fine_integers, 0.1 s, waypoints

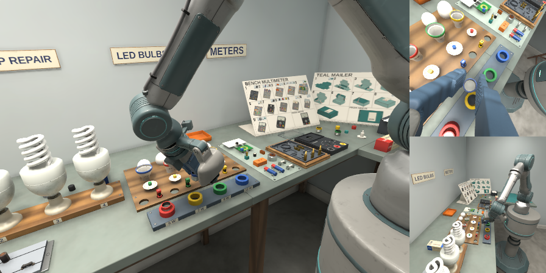R 404 288 79, 23 -52 -82, -92 -38 -2, 25. Base. Camera -42 502 385, 82 -43 -37, -48 -87 -6
40363,28816,7877,22637,-15246,7209,2485,0,0,0

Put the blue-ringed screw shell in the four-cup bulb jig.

38286,19168,6829,20159,-17648,6413,1410,0,42,4
